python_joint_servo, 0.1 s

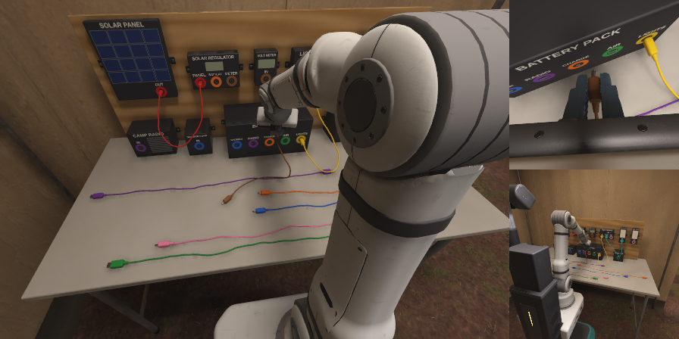R joints -3 4 116 -24 29 37, 587 -19 144, 54 -17 -82, -29 -96 1, 13. Torso joints 274. Base. Head -8 44. Camera 5 139 550, 71 -10 -70, -14 -99 0
arm.servo_j([-0.049, 0.077, 2.017, -0.417, 0.514, 0.644])
arm.gripper.move(0.013)
torso.move(0.274)
base.move(0.000, 0.000, 0.000)
head.move(-0.141, 0.769)

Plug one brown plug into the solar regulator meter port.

arm.servo_j([-0.075, 0.099, 2.151, -0.792, 0.386, 1.099])
arm.gripper.move(0.000)
